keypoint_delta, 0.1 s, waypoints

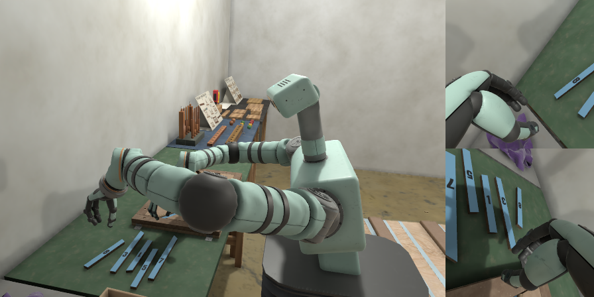R -189 573 948, -3 100 7, -87 1 -50, 25, tips 12 21 104, 18 58 106, 3 58 105. L -288 443 694, 0 100 -1, 93 0 -38, 26, tips 13 -20 104, 18 -58 105, 3 -59 105. Base. Camera 638, 1 32 95, 100 -4 0

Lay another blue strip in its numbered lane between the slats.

R492500436506501480505500506t500500500i499501499m500499500 L501500501502500497494500502t500500500i500499500m500500500 B500500500
